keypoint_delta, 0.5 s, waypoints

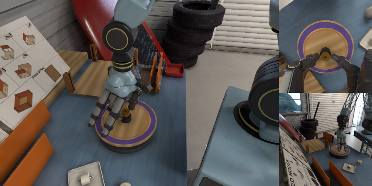R -48 456 458, 0 100 0, -65 0 -76, 36, tips 0 -31 176, 30 123 159, 0 29 179, -30 124 158. Camera 1383, 0 64 77, 100 0 0

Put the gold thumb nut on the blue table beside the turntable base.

R500500500515500455485500545t500499500i500503497m500500500r500501500
